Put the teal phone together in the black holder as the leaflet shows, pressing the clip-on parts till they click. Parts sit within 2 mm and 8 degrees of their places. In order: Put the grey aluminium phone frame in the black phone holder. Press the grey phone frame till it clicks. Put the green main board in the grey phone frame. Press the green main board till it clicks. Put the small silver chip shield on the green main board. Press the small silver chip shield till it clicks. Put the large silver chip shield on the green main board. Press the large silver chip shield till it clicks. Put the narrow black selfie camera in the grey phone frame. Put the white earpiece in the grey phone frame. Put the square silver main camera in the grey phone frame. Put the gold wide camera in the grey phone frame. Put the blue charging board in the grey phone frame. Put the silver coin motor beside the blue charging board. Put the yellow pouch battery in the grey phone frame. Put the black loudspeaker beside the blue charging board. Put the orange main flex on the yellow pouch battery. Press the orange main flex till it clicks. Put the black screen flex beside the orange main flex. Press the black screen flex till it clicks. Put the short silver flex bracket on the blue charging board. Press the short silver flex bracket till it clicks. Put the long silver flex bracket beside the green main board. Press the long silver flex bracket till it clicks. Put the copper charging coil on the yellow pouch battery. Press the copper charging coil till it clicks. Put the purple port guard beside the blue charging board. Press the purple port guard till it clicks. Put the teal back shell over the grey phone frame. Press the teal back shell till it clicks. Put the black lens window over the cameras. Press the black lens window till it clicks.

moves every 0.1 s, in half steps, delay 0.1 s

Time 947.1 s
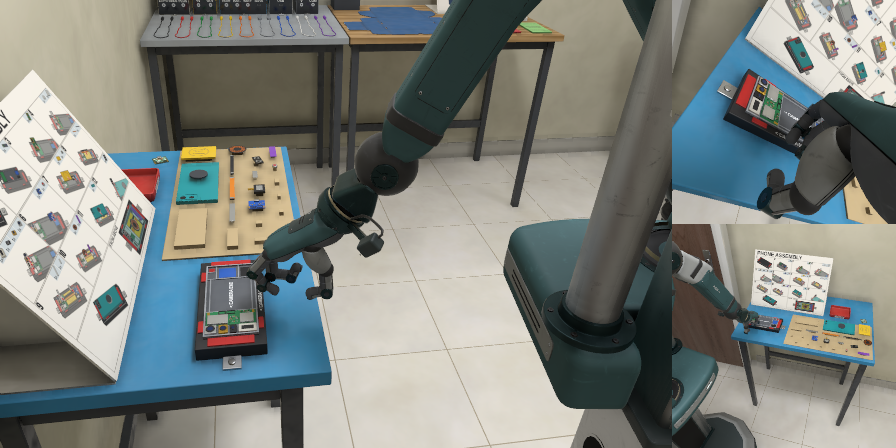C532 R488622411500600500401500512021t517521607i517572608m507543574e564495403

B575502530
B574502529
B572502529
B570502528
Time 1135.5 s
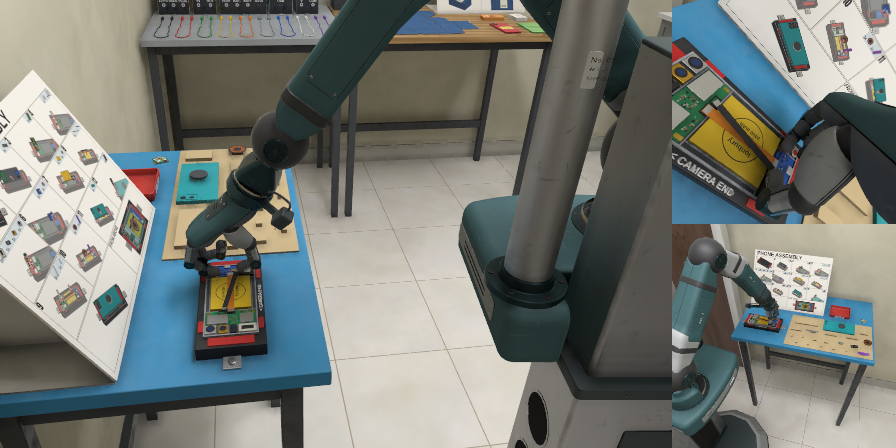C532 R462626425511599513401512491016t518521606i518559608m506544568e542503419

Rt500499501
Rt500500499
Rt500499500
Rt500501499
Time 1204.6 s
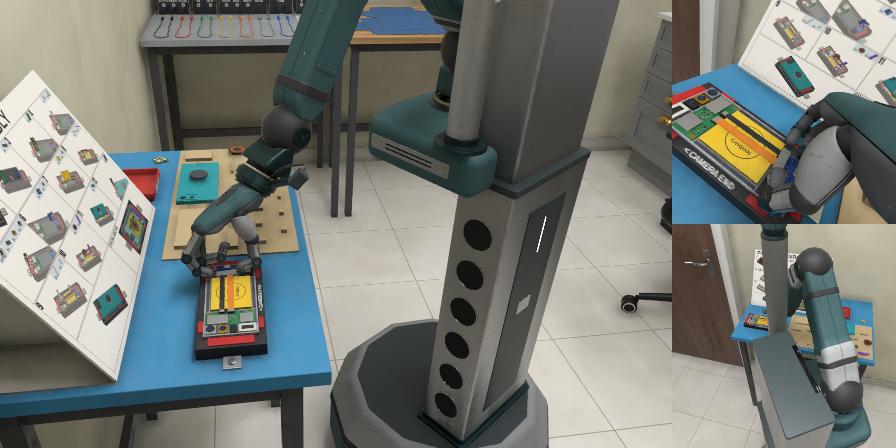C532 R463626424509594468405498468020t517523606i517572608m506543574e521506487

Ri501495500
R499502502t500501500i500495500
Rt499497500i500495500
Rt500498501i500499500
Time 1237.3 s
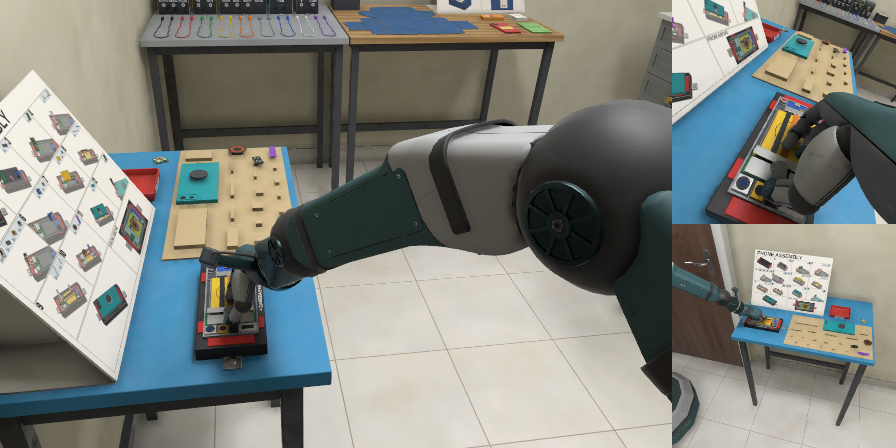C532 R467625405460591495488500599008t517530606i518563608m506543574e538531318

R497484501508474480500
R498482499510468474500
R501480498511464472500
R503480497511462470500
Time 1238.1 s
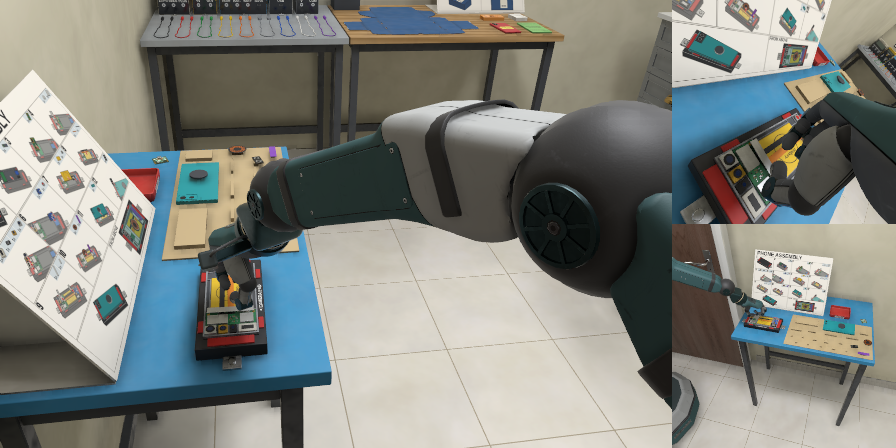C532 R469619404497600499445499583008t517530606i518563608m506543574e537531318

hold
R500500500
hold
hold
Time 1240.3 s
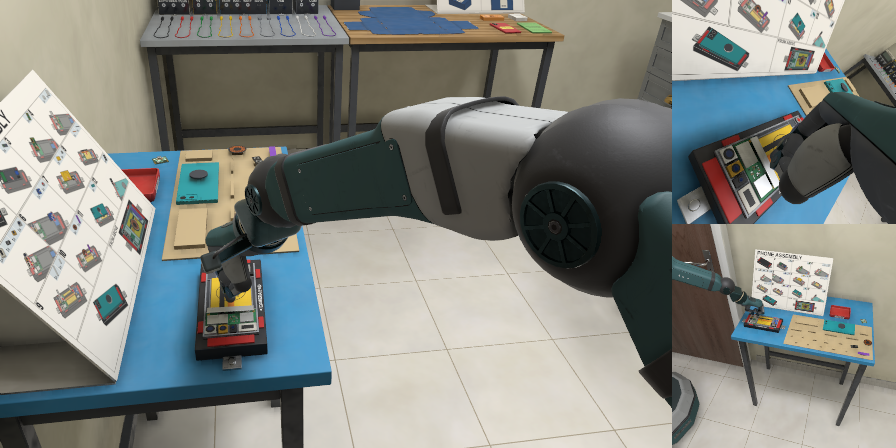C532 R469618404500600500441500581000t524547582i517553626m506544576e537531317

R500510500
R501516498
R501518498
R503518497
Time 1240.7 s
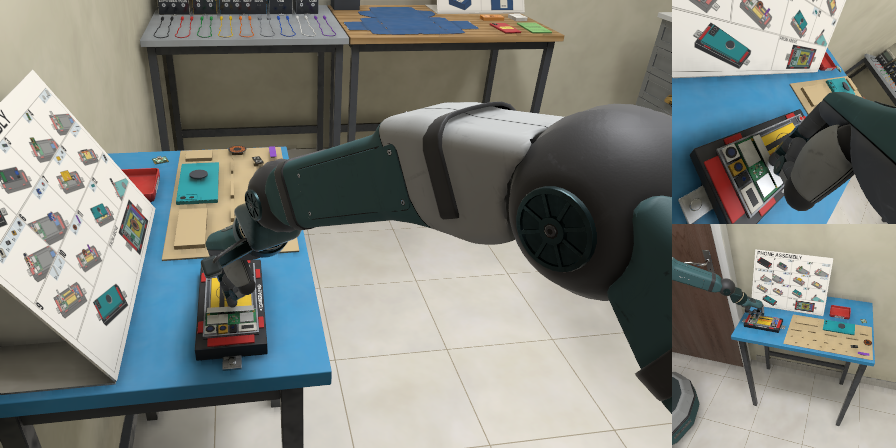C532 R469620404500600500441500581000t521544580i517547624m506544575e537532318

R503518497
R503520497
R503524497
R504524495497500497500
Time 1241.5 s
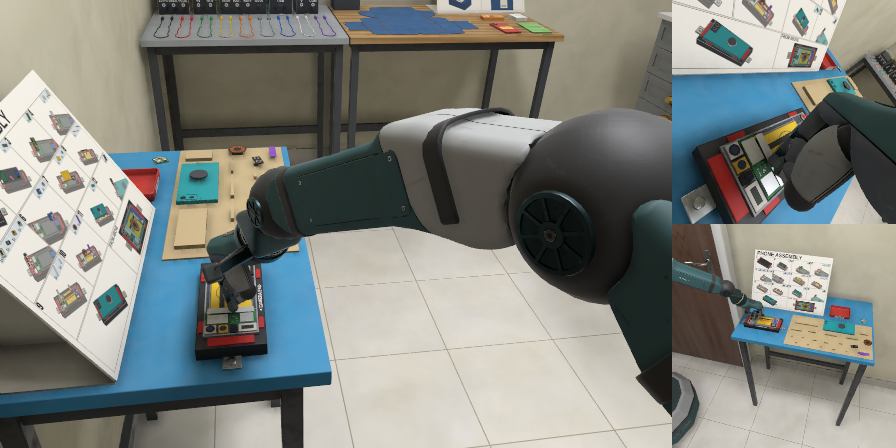C532 R469621404499600501441499581000t521544580i518545624m506544575e537532318

R499492502i499504501
R499482502
R500472500i499503501
R502476501i500502501
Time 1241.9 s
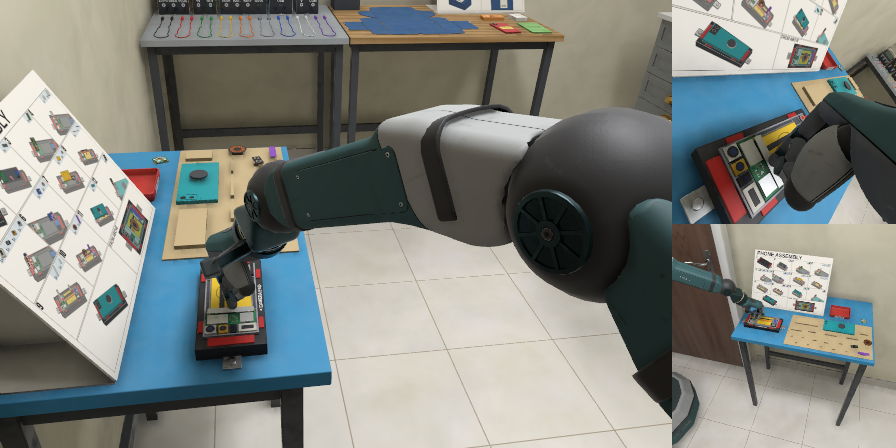C532 R469620404500600500441500581000t521544580i517546624m506544575e537532318

hold
R500498500
hold
hold
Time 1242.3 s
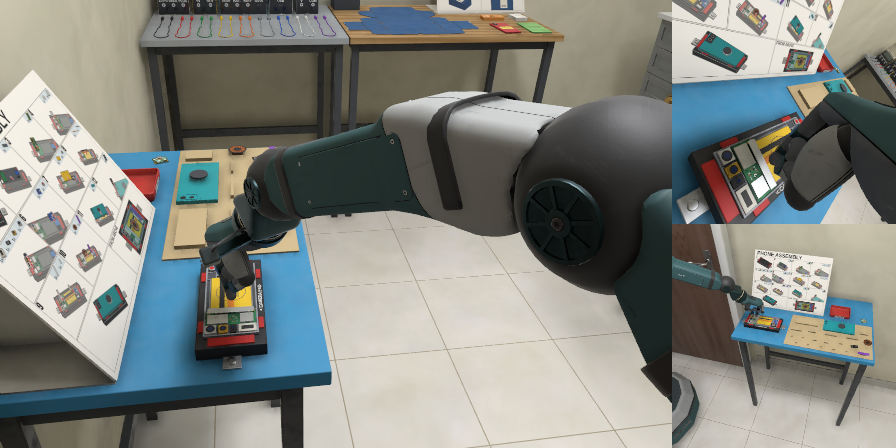C532 R469617404500600500441500581000t521544580i517548625m506544575e537531317

Rt500500502i499503501
Rt499498518i498517504
Rt497481538i497537503
Rt495458540i498548499
Rt496448524i500541496
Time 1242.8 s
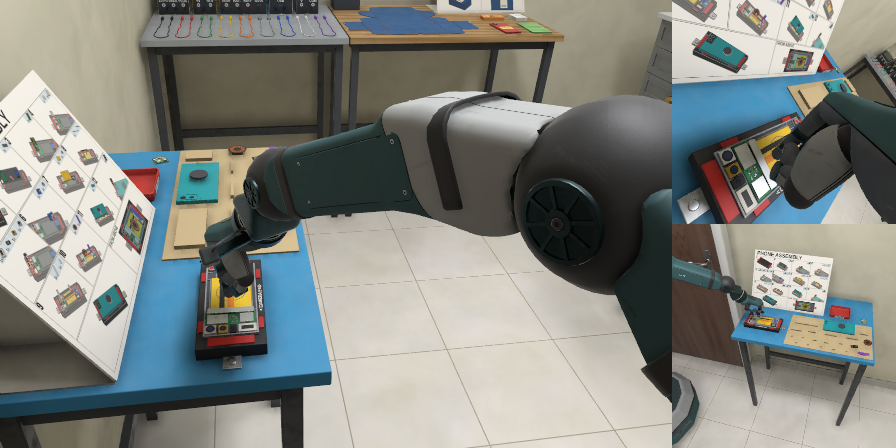C532 R469617404500600500441500581000t520542600i515564628m506544575e537530317

hold
Rt499481498
Rt499493498
Ri500503499
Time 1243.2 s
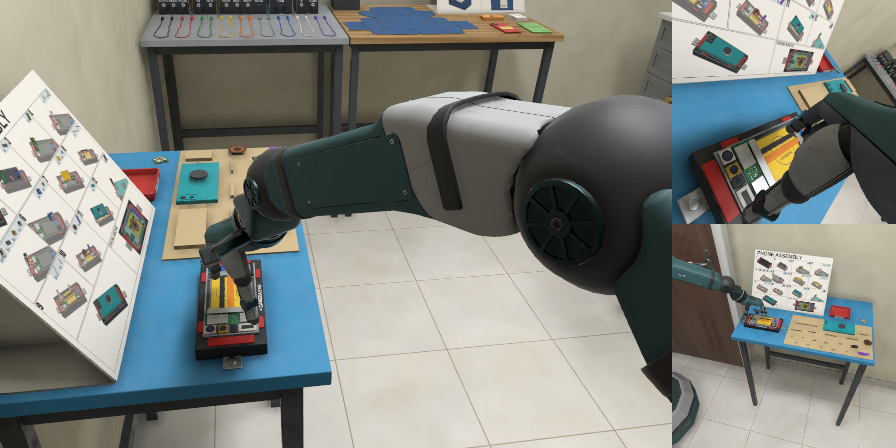C532 R469617404500600500441500581067t516491624i515603625m506544575e537531317

hold
hold
R492500487500498500500t500515501i500488501
R479502473500494500500t500516501i499489502
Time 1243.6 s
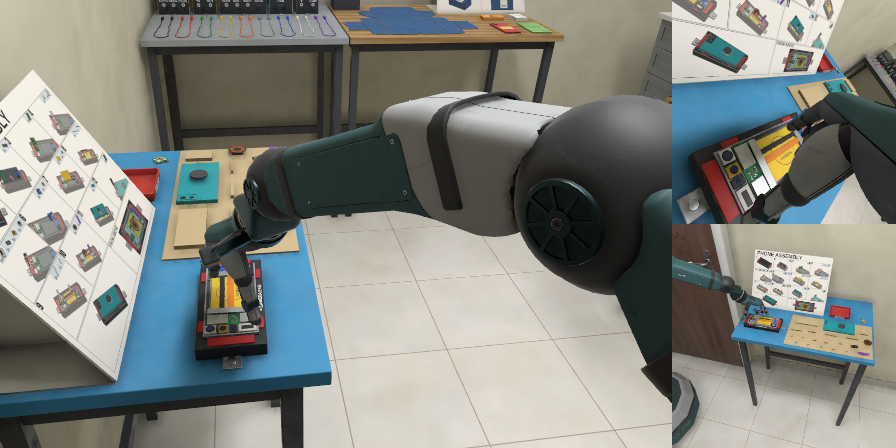C532 R469617404500600500441500581072t515488623i515605624m506544575e537531317

R467504456500492500500t500514498i500488499
R460506446500490500500t500509492i500489490
R460506446500490500500t501511485i500488487
R467504456500492500500t501510485i501490484
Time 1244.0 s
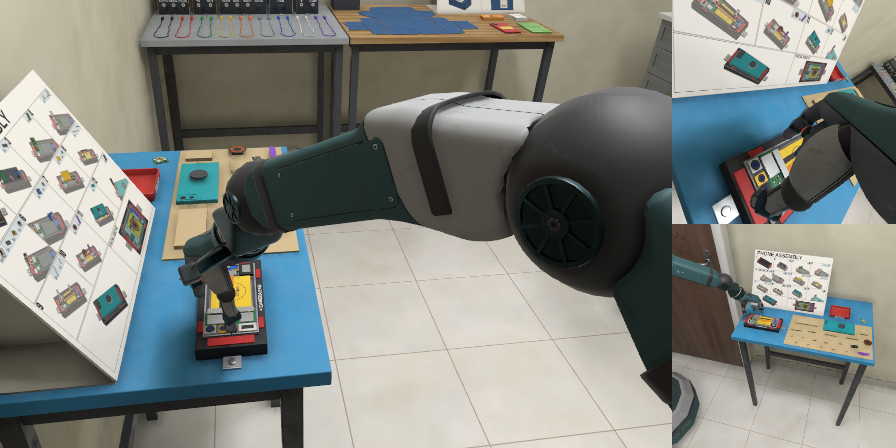C532 R463618396500600500437500577044t515506622i515588623m506544575e535528314

R482504476t500504491i500497492
R492500491t499501498i500500499
Rt500504499i500497501m500500499
Rt500501500i500499500
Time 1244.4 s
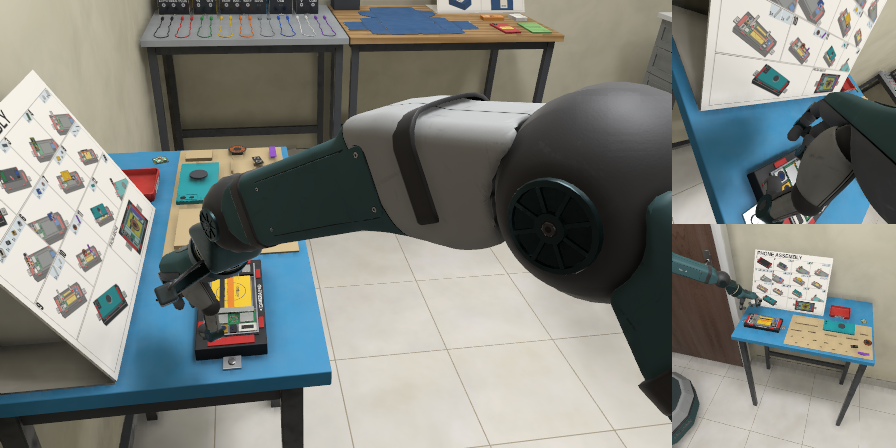C532 R459618390500600500434500575031t516515608i515580609m506544575e533527311

Rt501505499i501494498m500500498
Rt501509498i502490496m501500497 B503500500
Rt501513497i502487496m501500497 B509500501
Rt500496499i500505499m500500502 B516500502
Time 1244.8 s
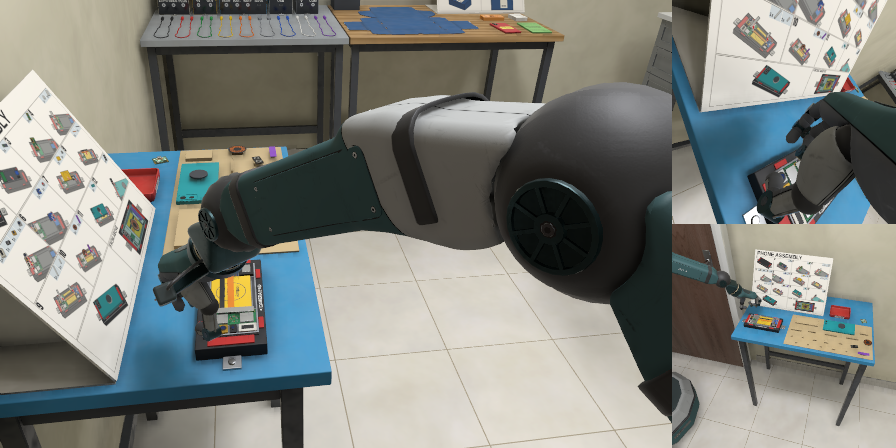C532 R458618390500600500434500575023t516520607i517573608m506544572e533527312

B522500503
B529500504
Ri499503501 B535500505
B541500505
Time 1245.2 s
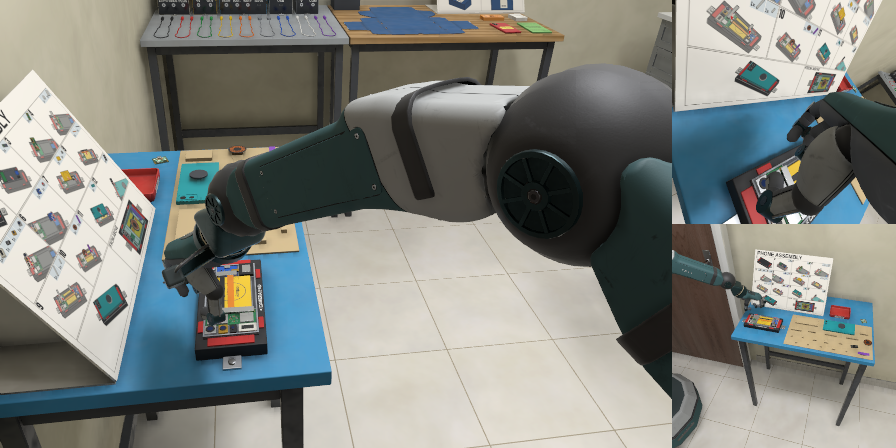C532 R458618398500600500433500575027t516518607i517577607m506544574e533527320

B546500505
B551500506
B556500507
B561501508
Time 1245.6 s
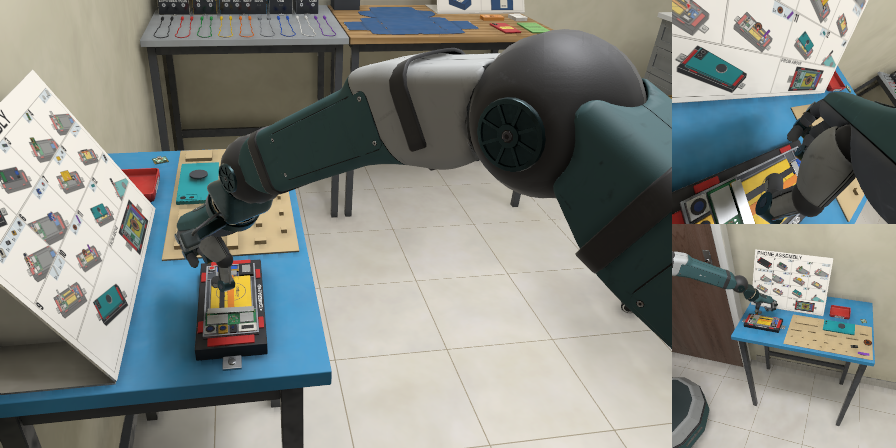C532 R458618416500600500432500574029t516517607i516578608m506544574e534527339

B564501509
B567501507
B570500506
B573501508
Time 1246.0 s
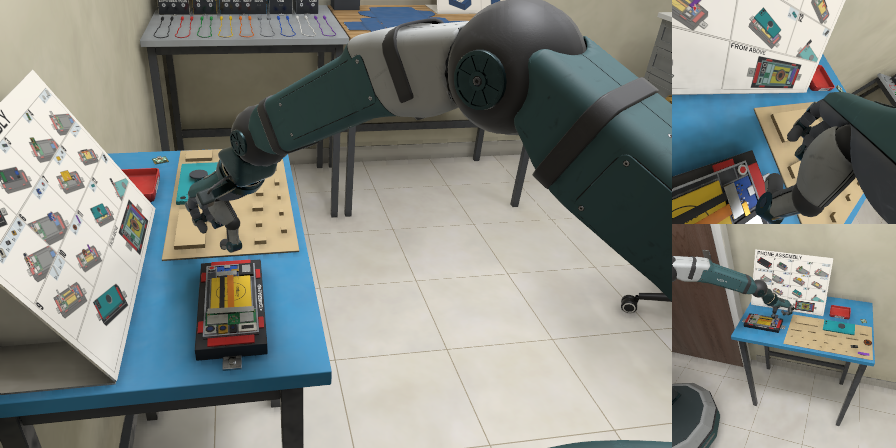C532 R457618439500600500431500572029t516517607i516578608m506544574e535527364

B574501510
B575501508
B574500507
B574501508
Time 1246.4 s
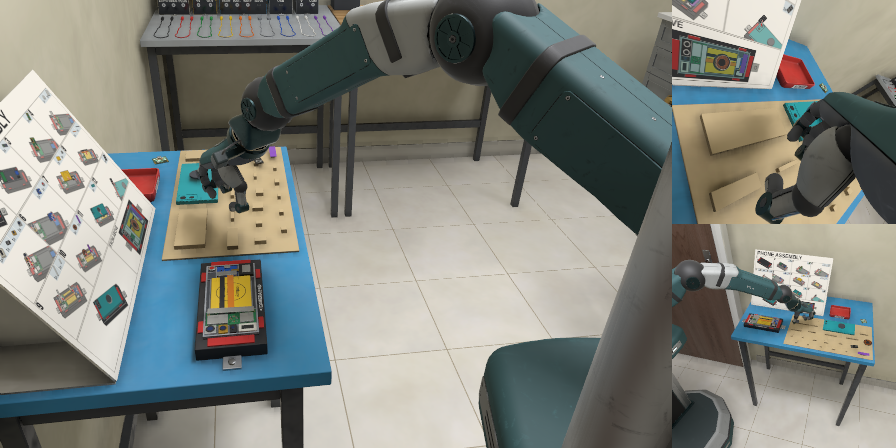C532 R456618467500600500429500570029t516517607i516578608m506544574e536527394

R501500498 B574501510
B572501508
B571500507
B568500507
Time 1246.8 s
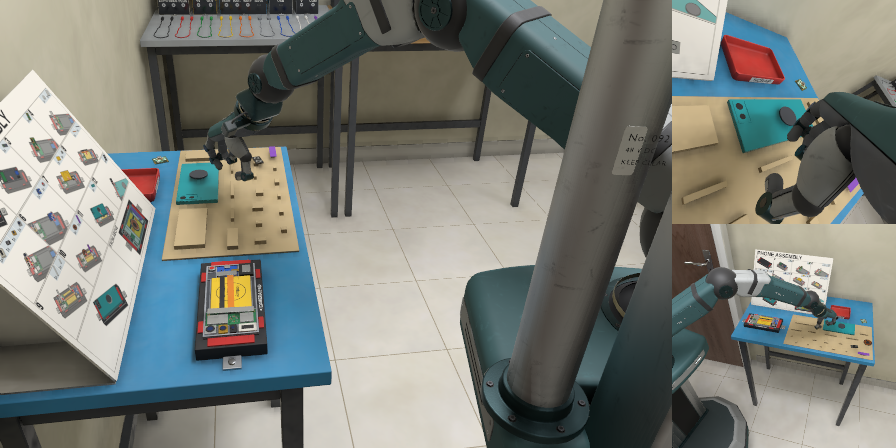C532 R453618495500600500427500568029t516517607i516578608m506544574e535527424

B564500508
B560501508
B557501508
B552500505
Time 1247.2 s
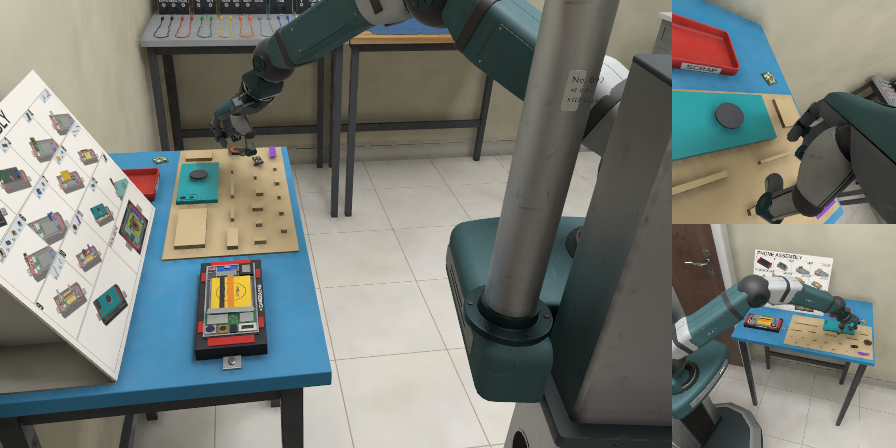C532 R451618519500600500425500567029t516517607i516578608m506544574e534527450

B546500503
B541500505
B535500505
B529500504
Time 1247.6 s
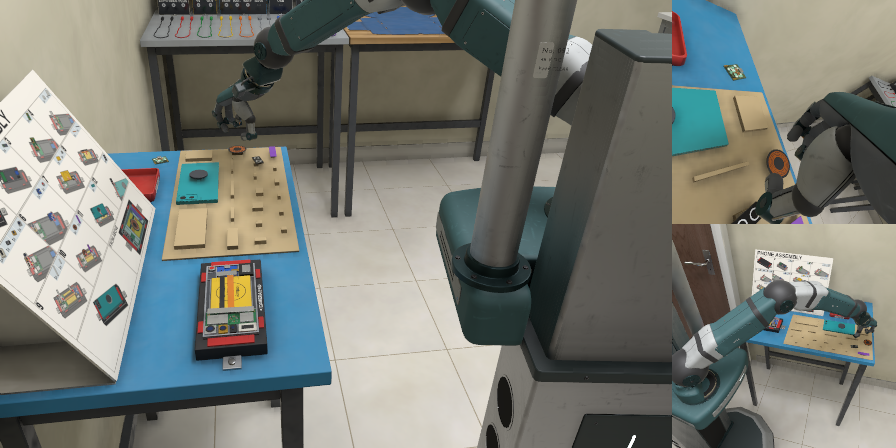C532 R449618537500600500424500566029t516517607i516578608m506544574e533527470

B523500503
B517500503
B509500501
hold
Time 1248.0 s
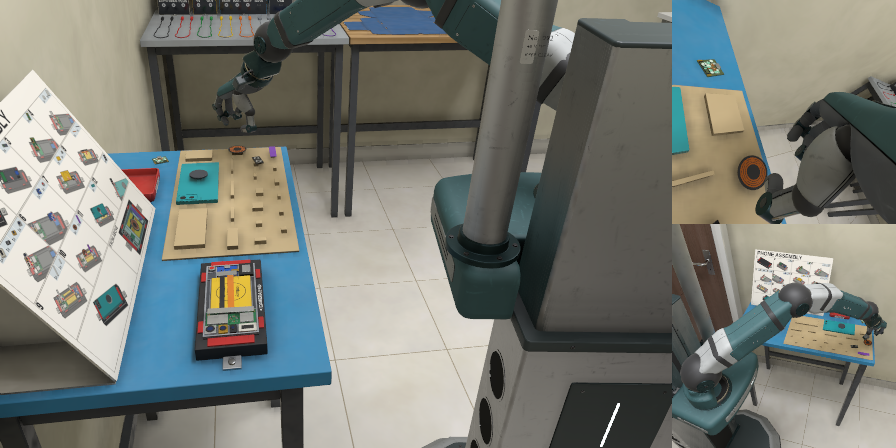C532 R447618547500600500424500565029t516517607i516578608m506544574e532527480

hold
hold
hold
R502518494500500500500
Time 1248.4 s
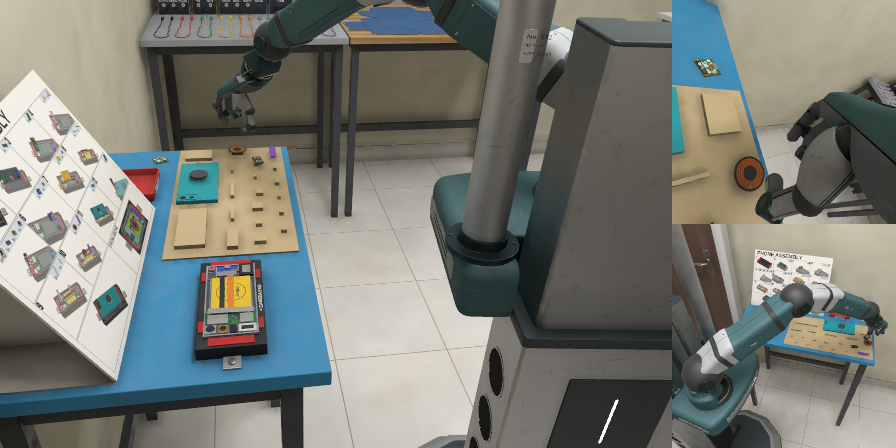C532 R447618547500600500424500565029t516517607i516578608m506544574e532527480

R504534487
R505548485
R504550487
R503538490500500500500
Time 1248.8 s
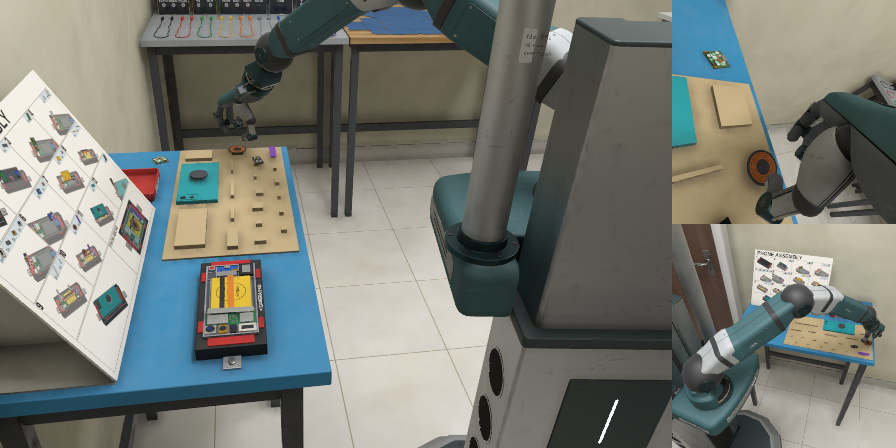C532 R448624545500600499424500565029t516517607i516578608m506544574e531529480

R501522496
hold
R500502500
Rt500505500i500495500
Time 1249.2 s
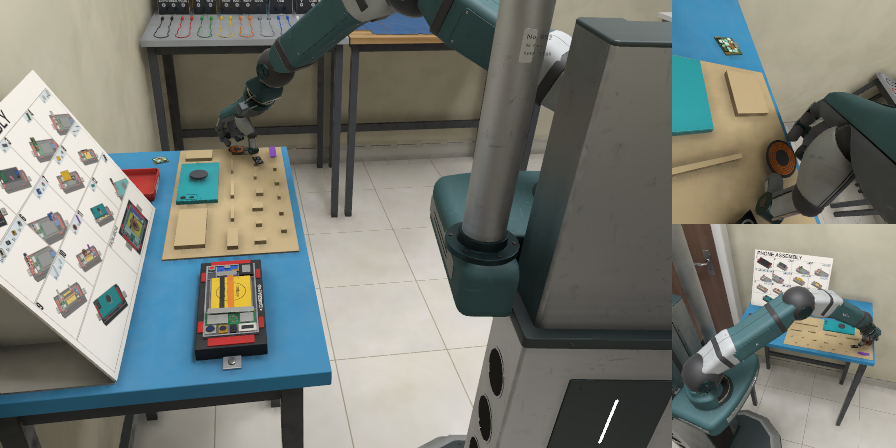C532 R448630544500600499424500564029t516517607i516578608m506544574e530531481

R500500500
Ri501495500
Rt501503500i501495500
Ri501495500
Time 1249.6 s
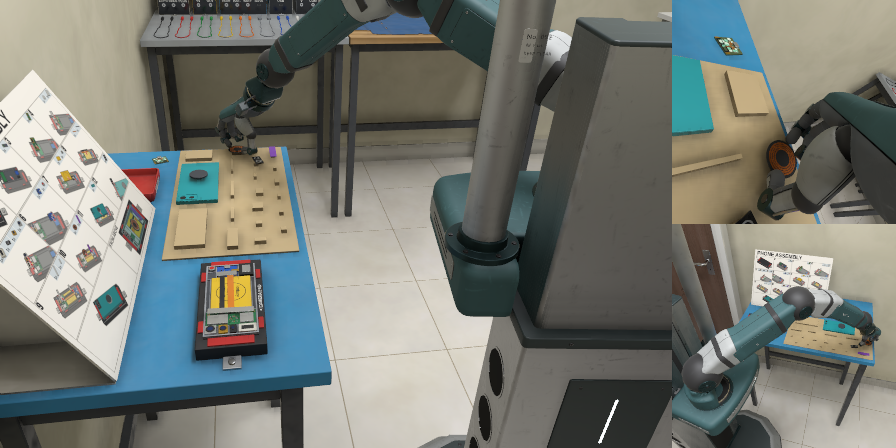C532 R448630544500600499424500564022t516521607i517573608m506544574e530531481

Rt500499500i500499500
Ri500499499m500500499
Ri500499499m500500497
Rt500502499i500497499
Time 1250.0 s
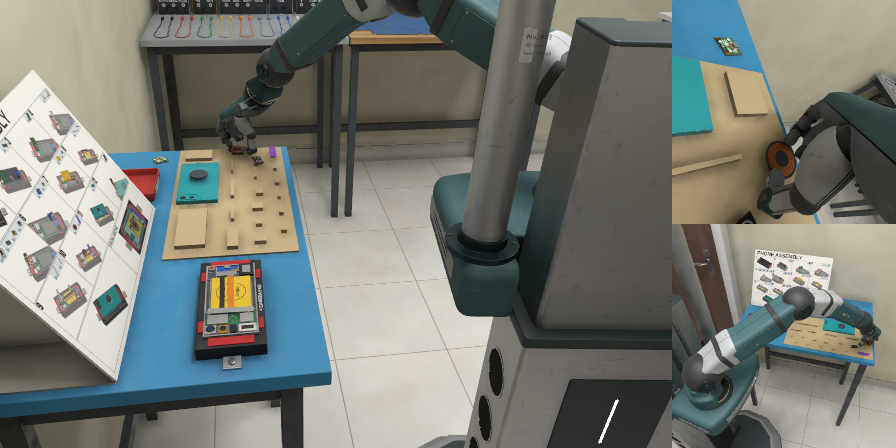C532 R448630544500600499424500564021t517521607i517570608m506544574e530531481

Rm500500497
Rm500500497
hold
Rm500500498
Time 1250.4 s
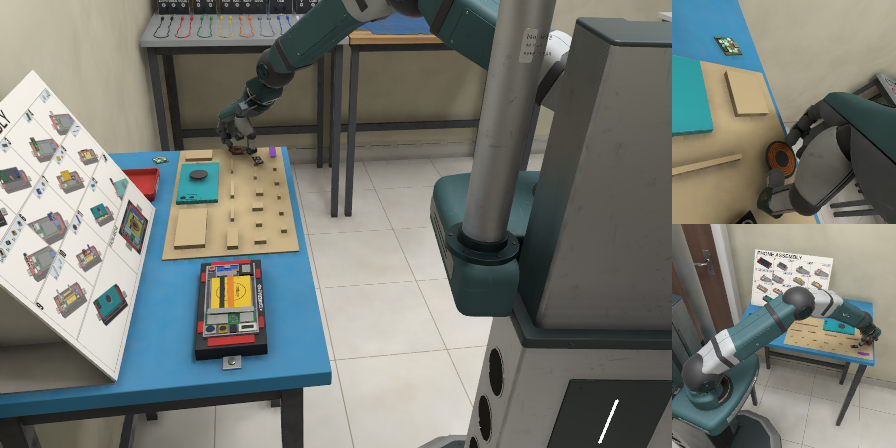C532 R448630544500600499424500564020t517522607i517570607m506544570e530531481

R500496500
R499478496
R498460485500498500500
R493464448500494500500
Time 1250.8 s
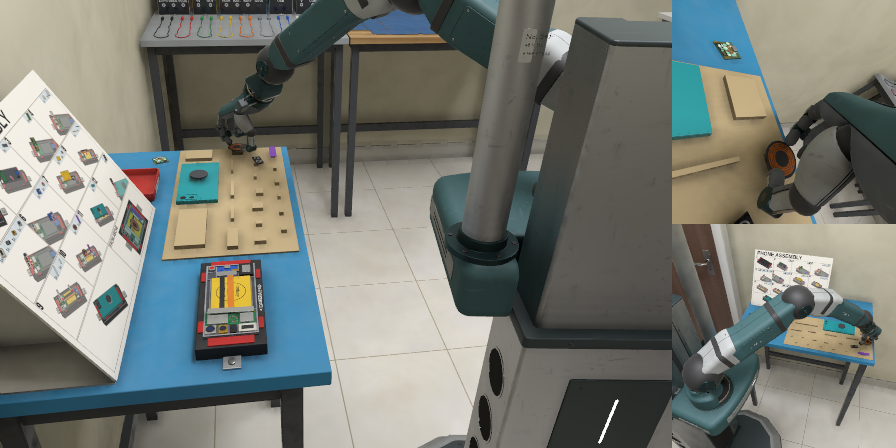C532 R448627543500600499423500564020t517522607i517570608m506544568e531530480

R487482408500488500500
R480494381500482500500
R480496370500480500500
R481496366498480499500
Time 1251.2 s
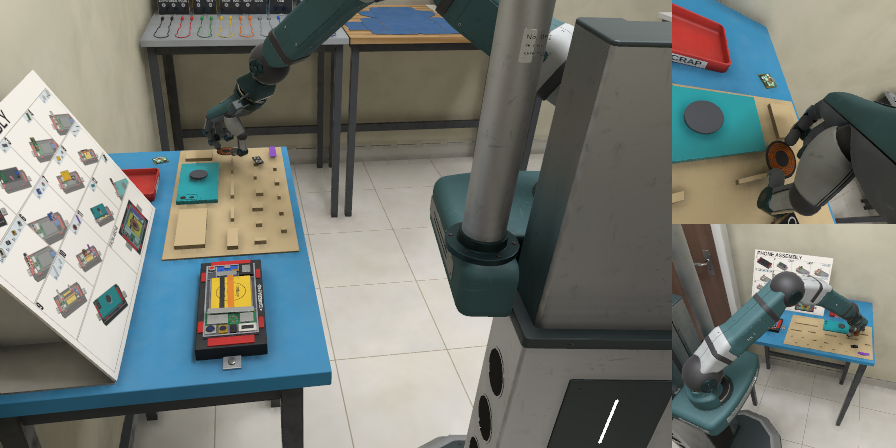C532 R445624524499600500417500556020t517522607i517570608m506544568e531521472

R481496364498478499500
R486498362498478499500
R495498362498478499500
R505498361498478499500
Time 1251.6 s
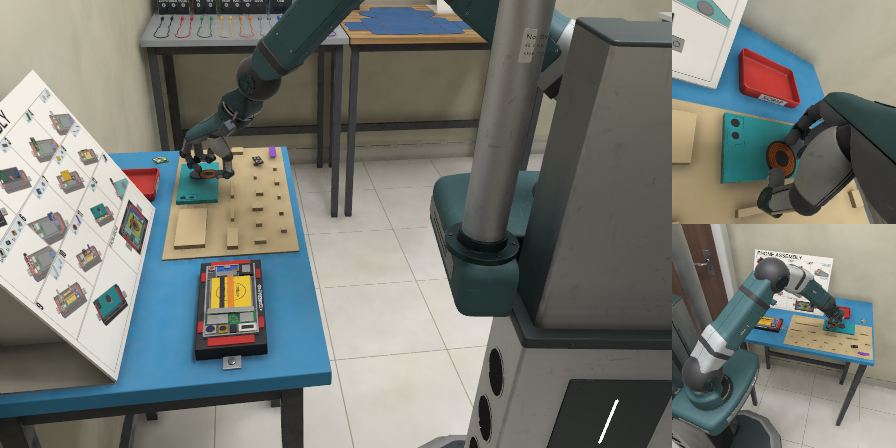C532 R442623496500600499410500543020t517522607i517570608m506544568e530514461

R514498360498478499500
R520496362500478500500
R522496362500476500500
R526496363499476497500
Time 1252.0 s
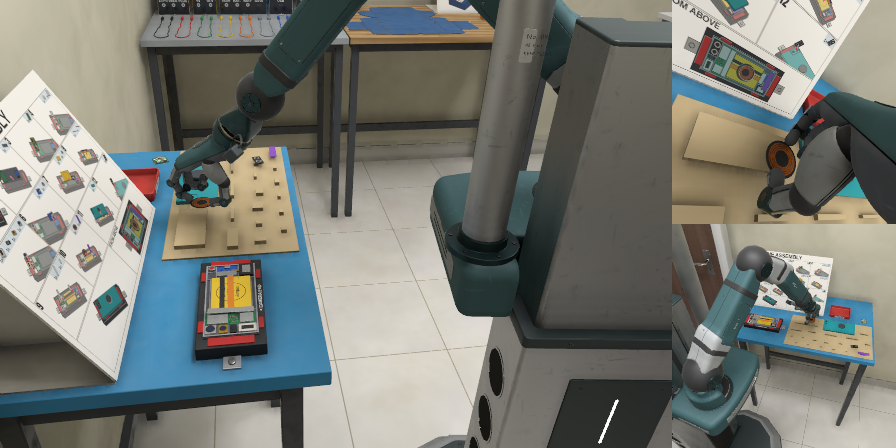C532 R445622467499600500404500527020t517522607i517570608m506544568e532507449

R531498365499476497500
R543498367498476499500
R557498371498476499500
R561496377500476500500
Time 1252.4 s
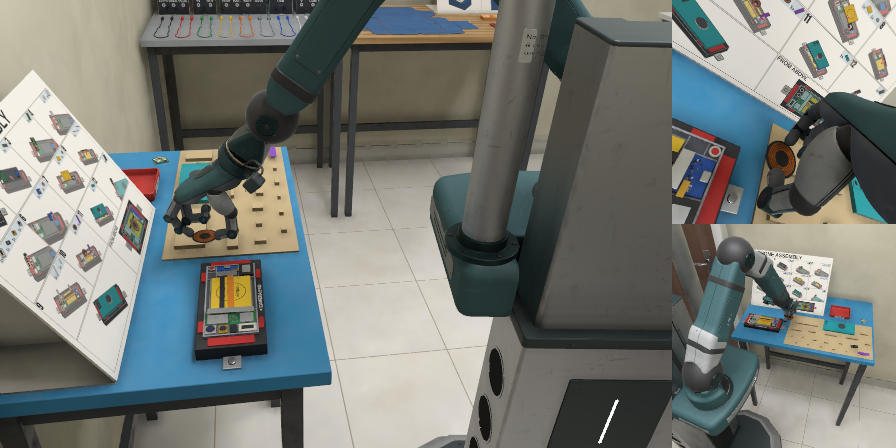C532 R453622440500600500400500510020t517522607i517570608m506544568e536501438

R558496380500476500500
R548498398498478499500
R537500421498484499500
R521498454498490499500
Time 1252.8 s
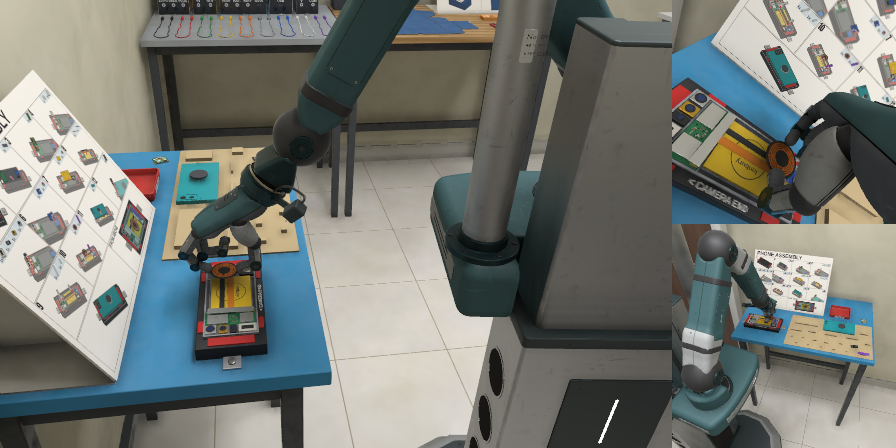C532 R464622418500600500400500493020t517522607i517570608m506544568e542497429

R508500480
hold
hold
hold
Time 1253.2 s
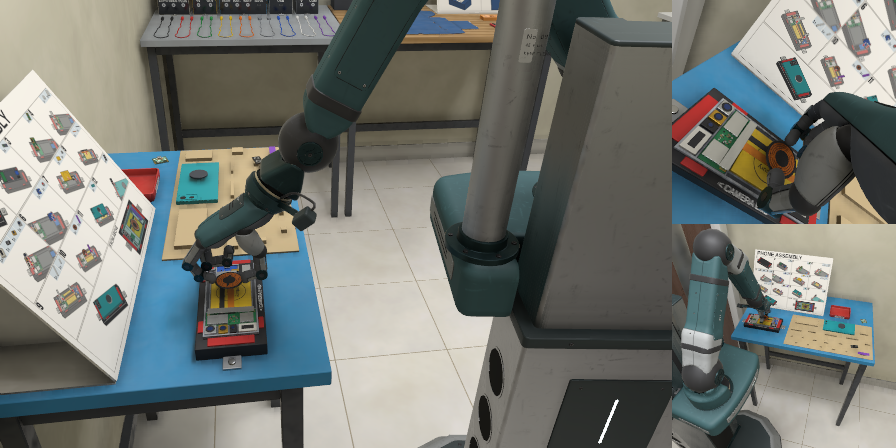C532 R466622414500600499400500491020t517522606i517570608m506544568e543496426

hold
R500508500
R503518499
R503518499
R500512500
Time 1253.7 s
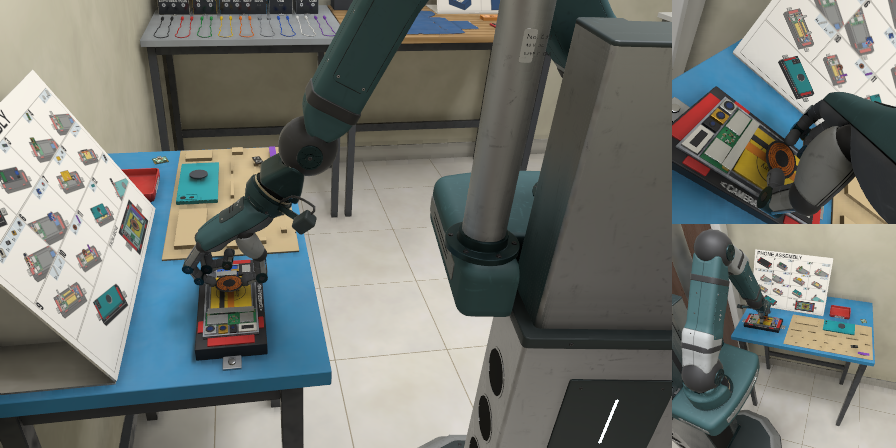C532 R466623414500600499400500491020t517522606i517570608m506544568e541497426

hold
hold
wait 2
R501500503500500500500
R501504503
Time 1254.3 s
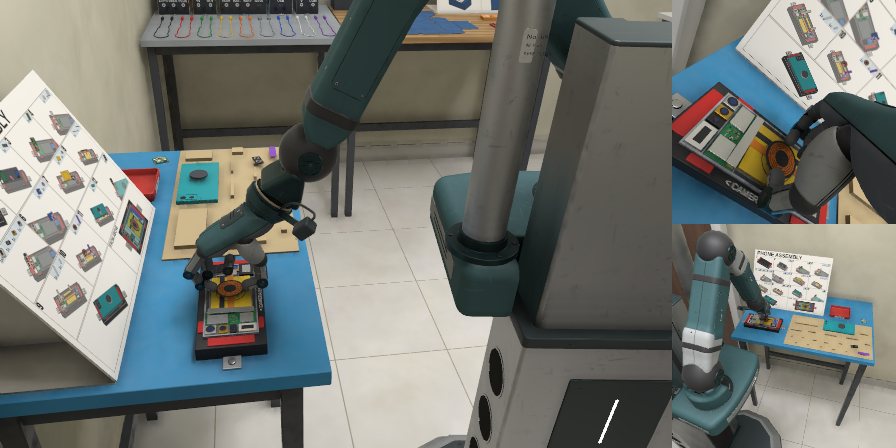C532 R466625414500600499400500491020t517522606i517570608m506544568e540498426

hold
R500504500
hold
hold
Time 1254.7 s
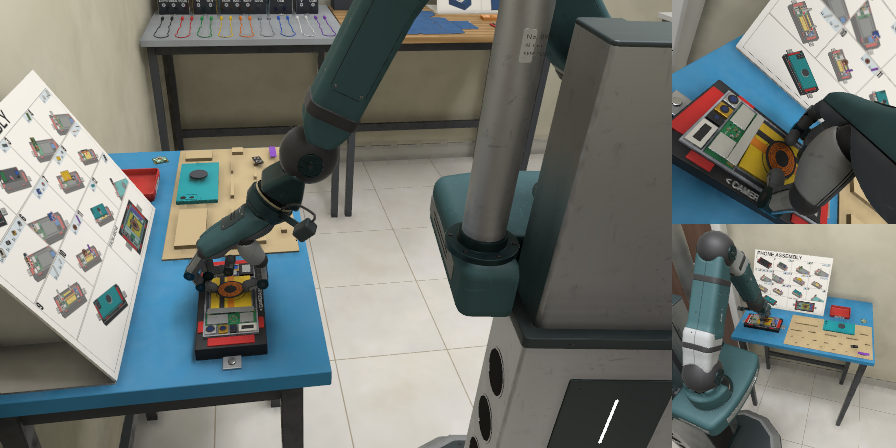C532 R466626414500600499400500491020t517522606i517570608m506544568e540498426

hold
Rt499500500i500498500
Rt500499500i500499500
Rt500498500i500502500
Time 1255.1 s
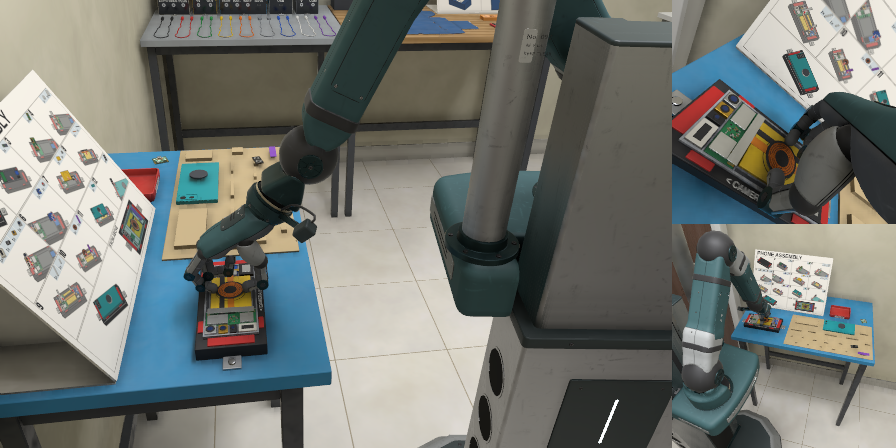C532 R466626414500600499400500491020t517522607i517570608m506544568e540498426

Rt499496500i499505500
Rt498495501i499506500
Rt500497500m500500502
Ri500502500m500500504
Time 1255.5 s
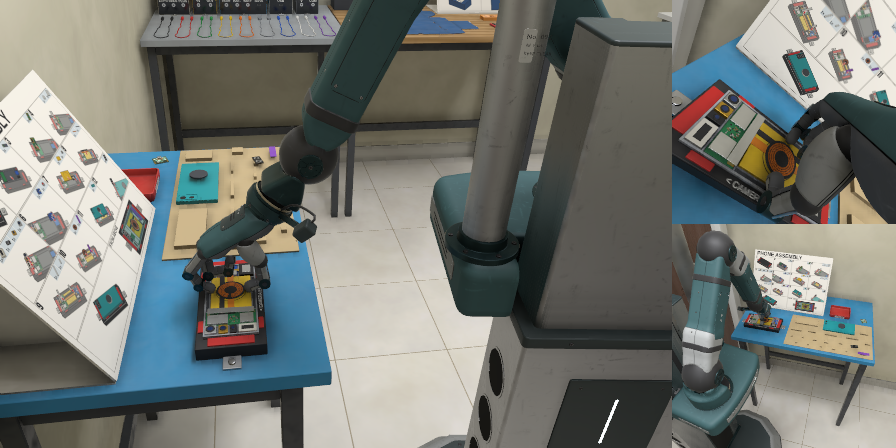C532 R466626414500600499400500491026t516518607i516574608m506544568e540498426

Rm500500505
hold
hold
R500492500m500500501
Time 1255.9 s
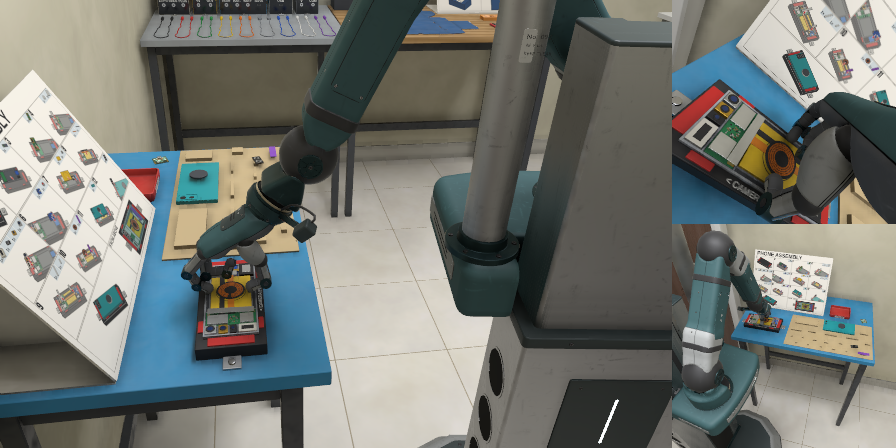C532 R466626414500600499400500491028t516517607i516576608m506544573e540498426

R500488500t500505500i500495500
R503490505
R505494510502500501500i501495500
Rt501503500i501495500
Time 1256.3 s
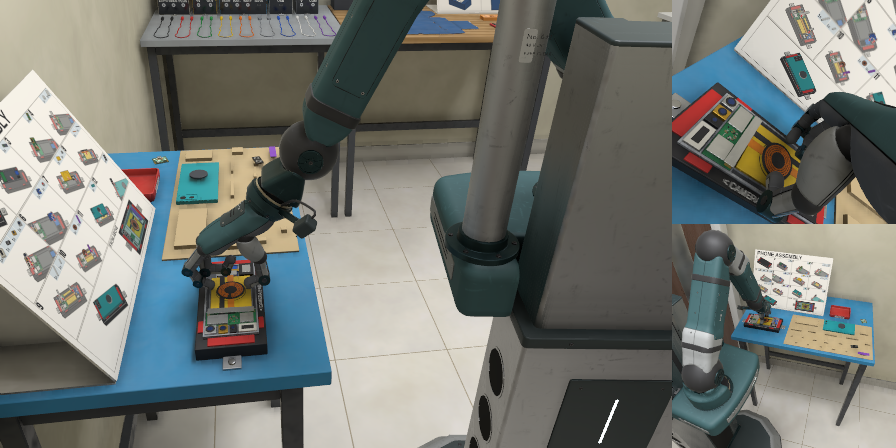C532 R466624415500600499400500491023t516520607i517572608m506544574e541497426

Ri501495500
Ri500495500
Rt500503500i500495500
Rt500504500i500495500
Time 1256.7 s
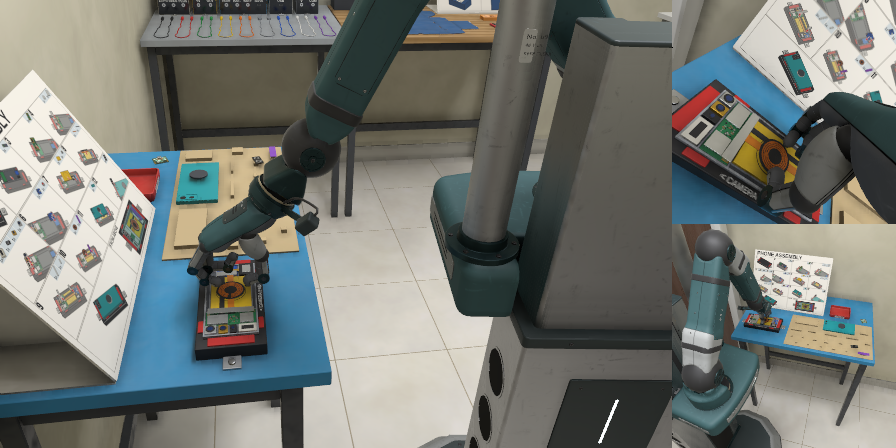C532 R466624416500600500400500491017t517523607i517566608m506544574e542497427

Rt500504500i501495500
Rt501504500i501495500
Rt501504500i501495500
Rt500504500i500495500
